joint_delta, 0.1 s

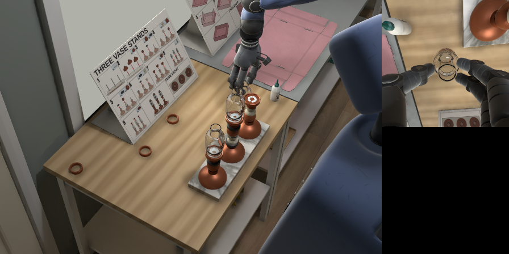R joints 101 55 -117 105 -71 3 41, 718 -396 111, -1 2 -100, -14 99 2, 37, tips 0 -30 176, 15 29 178, -15 30 178. Torso joints 771. Base. Camera -178 660 1399, 50 -45 -74, -66 -75 1

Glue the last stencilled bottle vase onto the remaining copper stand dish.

R500500500499500500499498t500502500i500498500m500498500
